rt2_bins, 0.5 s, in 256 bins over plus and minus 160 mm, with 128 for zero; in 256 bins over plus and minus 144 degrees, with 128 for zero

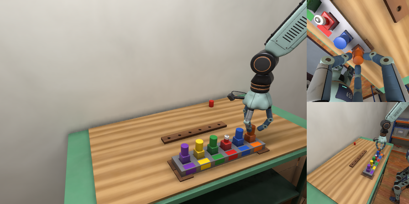R 374 212 956, 1 0 -100, 35 -94 0, 31, tips 0 -24 146, 20 12 146, -21 12 147. Base. Camera -117 758 1376, 87 -27 -42, -32 -94 -6

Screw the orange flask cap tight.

0 128 128 128 128 128 176 193 128 126 128 128 128 129 128 128 128 128 128 128
